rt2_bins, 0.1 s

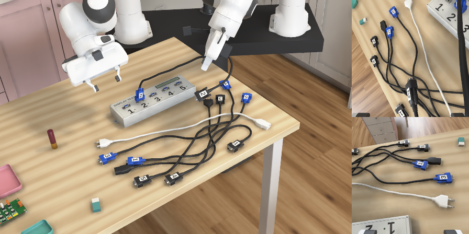R 761 -356 971, 63 44 -63, 48 -87 -13, 66. L 773 -38 1036, 33 -47 -82, -92 2 -39, 80. Camera 2045 -56 1852, -78 -5 -63, -2 100 -6

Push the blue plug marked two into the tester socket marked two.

0 137 134 130 131 130 131 45 128 128 128 128 128 128 0
